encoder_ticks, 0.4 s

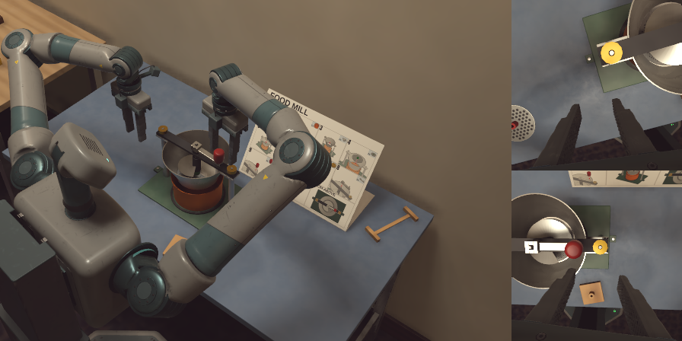R joints 128 17 -103 103 126 -81 79, 497 1 306, 0 4 -100, 0 -100 -4, 63. L joints 117 62 -94 131 -67 96 -110, 421 302 227, 0 -1 -100, 0 -100 1, 47. Torso joints 619. Base. Camera -331 -862 1498, 51 46 -73, 70 -72 4
3510,2245,878,3218,3484,1131,2944,63,3379,2758,980,3543,1281,3145,797,47,619,0,0,2048

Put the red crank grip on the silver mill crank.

3571,2406,872,3416,3500,1119,2975,70,3377,2759,979,3543,1279,3144,795,47,620,0,0,2048
